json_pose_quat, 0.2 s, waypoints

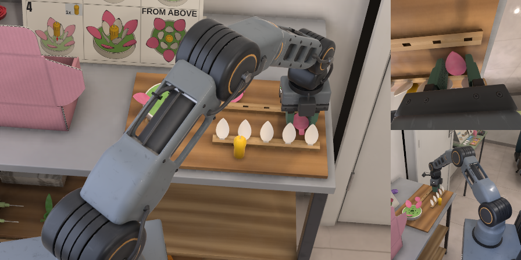R 403 -431 42, -5 0 -100, -15 -99 1, 36. Camera -421 -69 1069, 63 -10 -77, -17 -99 0
{"arm": {"position": [0.403, -0.431, 0.042], "rotation": [0.004, 0.997, -0.076, -0.025], "gripper": 0.036}}

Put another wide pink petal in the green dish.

{"arm": {"position": [0.430, -0.390, 0.083], "rotation": [-0.020, 0.992, 0.103, -0.072], "gripper": 0.027}}
